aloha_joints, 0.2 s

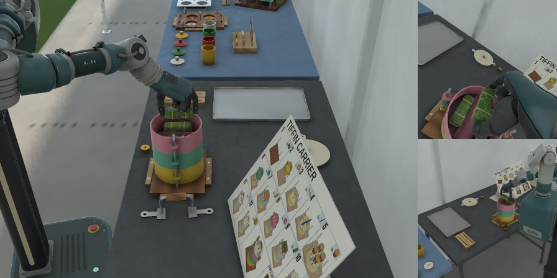R joints 42 92 -53 127 57 -50 61, 452 -316 210, 4 16 -99, 98 -17 1, 48, tips 15 4 125, 15 90 125, 6 45 63, -10 42 56, -22 42 51. Torso joints 773. Base. Camera 290 -1372 867, 18 80 -58, 97 -23 -1
[0.727, 1.609, -0.930, 2.213, 0.994, -0.865, 1.063, 0.50, 0.015, 0.004, 0.125, 0.015, 0.090, 0.125, 0.006, 0.045, 0.063, -0.010, 0.042, 0.056, -0.022, 0.042, 0.051, 0.773, 0.000, 0.000, 0.000]

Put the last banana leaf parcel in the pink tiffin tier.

[0.702, 1.632, -0.959, 2.234, 0.919, -0.845, 1.179, 0.34, 0.015, 0.014, 0.125, 0.016, 0.081, 0.126, 0.006, 0.045, 0.063, -0.011, 0.042, 0.056, -0.021, 0.042, 0.051, 0.773, 0.000, 0.000, 0.000]
